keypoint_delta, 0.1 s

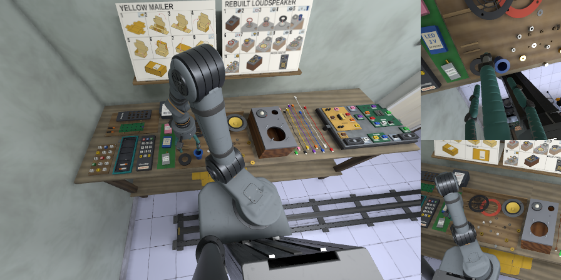R -112 659 371, 2 100 -1, 81 -1 58, 90. Base. Camera 1613, 0 85 53, 100 0 0

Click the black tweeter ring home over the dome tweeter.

R470535483498499500498501500 B500500500
